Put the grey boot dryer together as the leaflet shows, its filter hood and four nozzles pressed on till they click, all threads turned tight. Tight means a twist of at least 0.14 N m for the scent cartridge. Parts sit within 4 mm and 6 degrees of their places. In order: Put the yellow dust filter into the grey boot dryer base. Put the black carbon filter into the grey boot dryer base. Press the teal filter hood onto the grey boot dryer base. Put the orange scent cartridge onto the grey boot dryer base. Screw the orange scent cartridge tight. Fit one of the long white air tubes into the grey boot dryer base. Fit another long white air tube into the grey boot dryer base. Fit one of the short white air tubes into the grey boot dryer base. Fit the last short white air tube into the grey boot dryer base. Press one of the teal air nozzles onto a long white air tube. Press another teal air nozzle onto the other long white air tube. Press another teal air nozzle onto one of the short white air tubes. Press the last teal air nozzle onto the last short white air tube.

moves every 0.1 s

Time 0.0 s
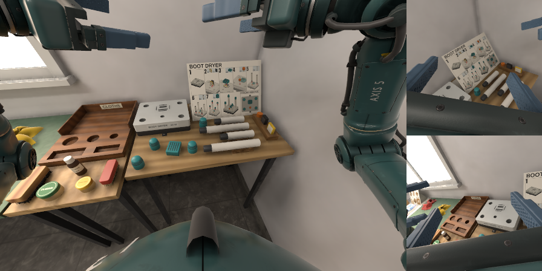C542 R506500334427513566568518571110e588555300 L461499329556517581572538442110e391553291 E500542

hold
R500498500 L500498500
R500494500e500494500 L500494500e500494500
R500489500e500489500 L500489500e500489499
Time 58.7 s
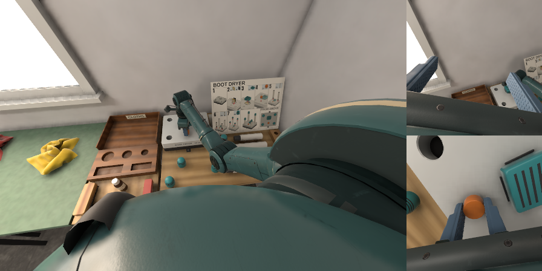C550 R473636369500600502517498599030e514592306 L414496297506517598592538488110e374551229 E468550

R501501501501551502500
R501501501500547501500e490499493
R501501501500529501500
hold
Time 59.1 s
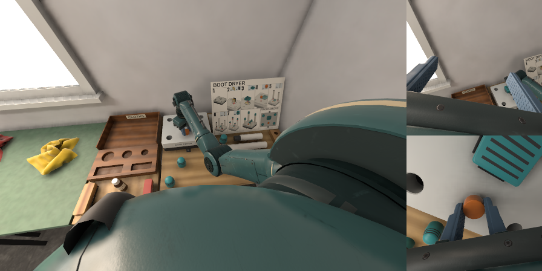C550 R473636369499600503566498575030e510592303 L414496297506517598592538488110e374551229 E468550

hold
hold
R500500500500500500500
hold
hold
hold
R500500500500500500500
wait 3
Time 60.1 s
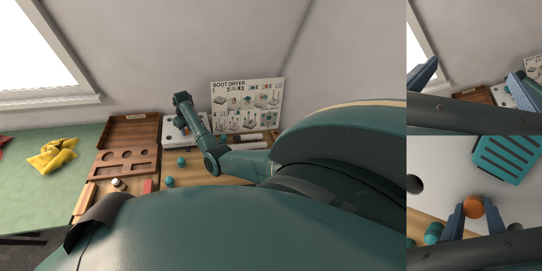C550 R473636369499600503566498575030e510592303 L414496297506517598592538488110e374551229 E468550

R500500500500500500512
hold
hold
hold
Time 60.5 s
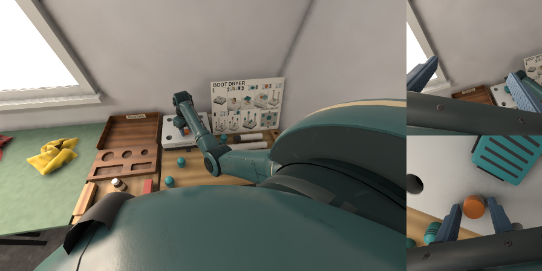C550 R473636369499600503566498575042e510592303 L414496297506517598592538488110e374551229 E468550

R500500500500494500500
R501500501500475499500
R501501501501456498500
R500501501501448499500
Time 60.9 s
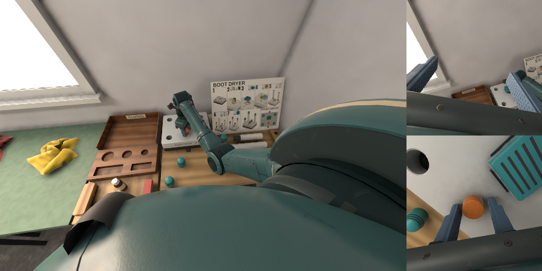C550 R473636369500600503535497593042e512592304 L414496297506517598592538488110e374551229 E468550

R500500500500447499500
R500499500500447498500
R500500500500447498500
R499500500500447499500e516497512
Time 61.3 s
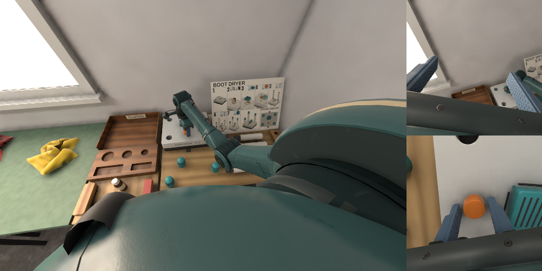C550 R473636369500600503448497585042e518592308 L414496297506517598592538488110e374551229 E468550

R499500500500447499500
R500499500500447498500
R500499500500448498500
R500500501500448499500
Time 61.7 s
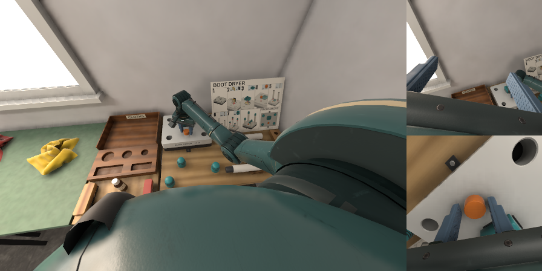C550 R473636369500600503402499521042e524590313 L414496297506517598592538488110e374551229 E468550

R500500500500447499500
R499500500500447499500
R499499500500447499500
R500500500500447498500
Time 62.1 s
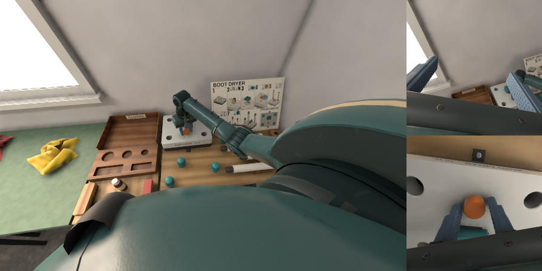C550 R473636369499600503417501444042e529588318 L414496297506517598592538488110e374551229 E468550

R500500500501447498500
R500500500501447499500
R500500500500447499500
R500500500500448498500
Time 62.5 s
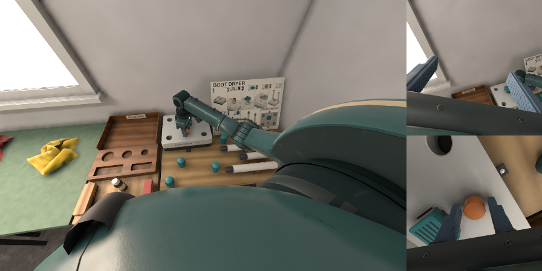C550 R473636369499600503484503401042e533585321 L414496297506517598592538488110e374551229 E468550

R499499500501448498500
R500500500500447498500
R500500500500447498500
R500500500500447499500
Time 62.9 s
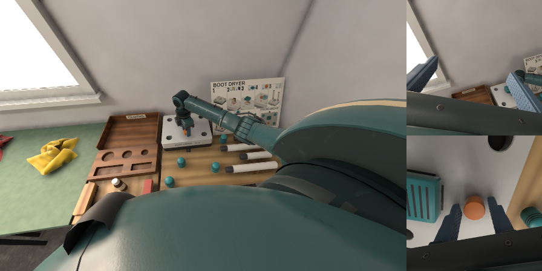C550 R473636369500600503560502420042e535581325 L414496297506517598592538488110e374551229 E468550

R499499500500447499500
R500500500501447499500
R500500500501447499500
R500500500500447498500
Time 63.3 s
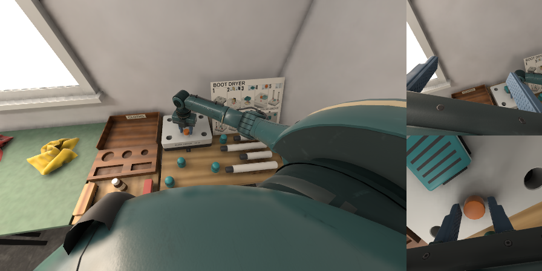C550 R473636370499600503599501489042e537578328 L414496297506517598592538488110e374551229 E468550

R500500500500447498500
R499500500501447498500
R500500500501452499500
R500499500500472500500
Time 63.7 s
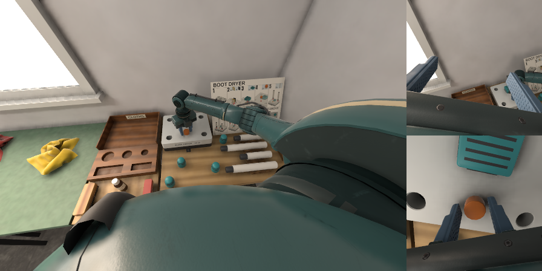C550 R473636370499600503582498558042e538574330 L414496297506517598592538488110e374551229 E468550

R500500500500491500500
hold
hold
R500500500500500500484
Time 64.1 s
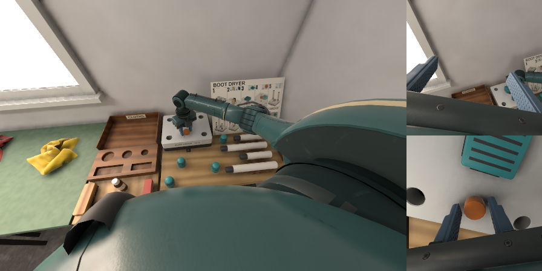C550 R473636370499600503580499560042e538574330 L414496297506517598592538488110e374551229 E468550

hold
hold
hold
R500500499499506500500
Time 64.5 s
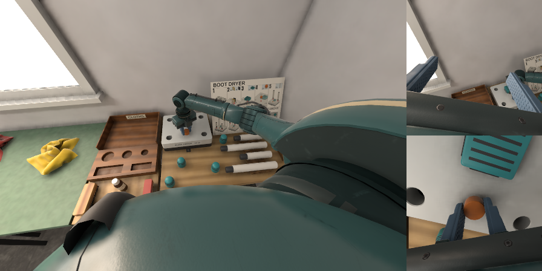C550 R473636370499600503580498559030e538574330 L414496297506517598592538488110e374551229 E468550

R500500499499525501500
R500500499499544501500
R500500499499552502500
R500500499499553502500
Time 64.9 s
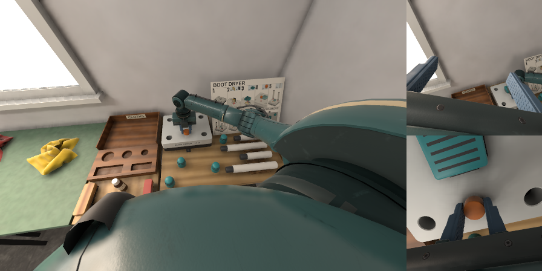C550 R473636370500600503600500498030e538576329 L414496297506517598592538488110e374551229 E468550

R500500499499553502500
R499500499500553503500
R499500500500553503500
R499500500500553503500
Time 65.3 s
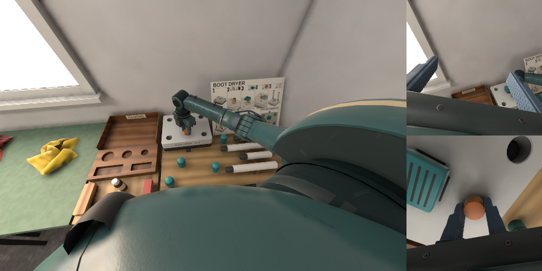C550 R473636370501600503568501427030e535580326 L414496297506517598592538488110e374551229 E468550

R499500500500553503500
R499500500501553503500
R499500500501553503500
R499501500501553503500
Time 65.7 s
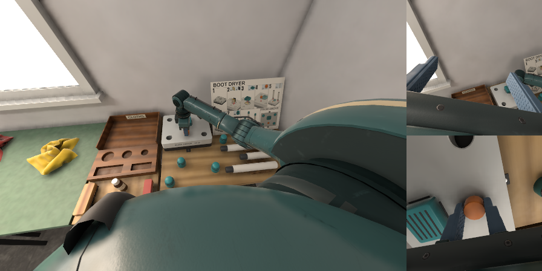C550 R473636369500600502504502400030e533583323 L414496297506517598592538488110e374551229 E468550

R499501501501553502500
R499501501501553502500e496507494
R500501501501553502500
R500501501500550502500
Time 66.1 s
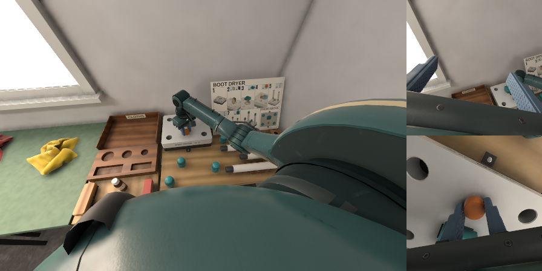C550 R473636369500600503424502435030e531586320 L414496297506517598592538488110e374550229 E468550

R500501501500537502500
R500501501500524502500
R500501502500518501500
R500501502500517501500
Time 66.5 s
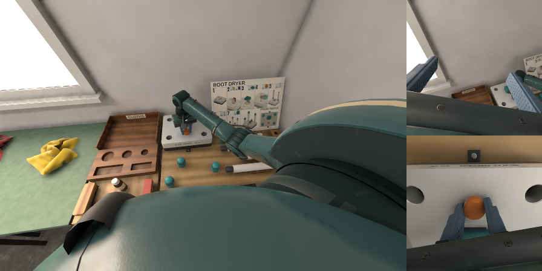C550 R473636369500600503405501468030e528588318 L414496297506517598592538488110e374550229 E468550

R500501502500517501500
R500501502500521501500
R501501502500534502500
R501501502501547502500
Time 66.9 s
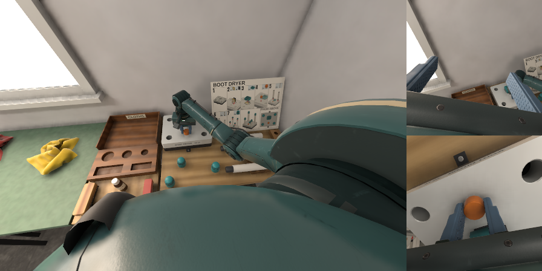C550 R473636369500600502401500511030e526589315 L414496297506517598592538488110e374550229 E468550

R501501502501552502500
R501501502500553503500
R501501502500553503500
R502501502501553502500
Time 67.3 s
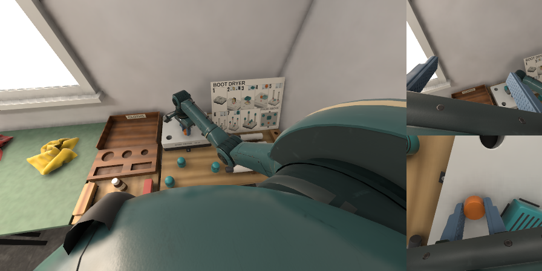C550 R473636369500600502439499579030e521591311 L414496297506517598592538488110e374550229 E468550

R502501501501553502500
R502501501501554502500
R502501501501554502500e490502490
R502502501501553501500
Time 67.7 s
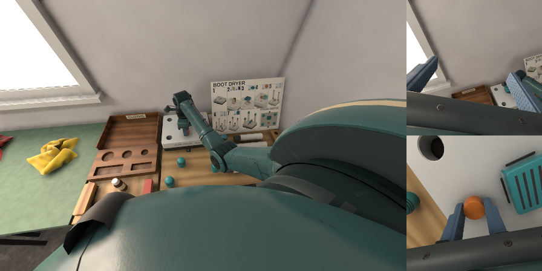C550 R472636369499600502516498599030e515592306 L414496298506517598592538488110e374551229 E468550

R503502501501553501500
R503502501501548501500
R503502500500528500500
R503502500500509500500
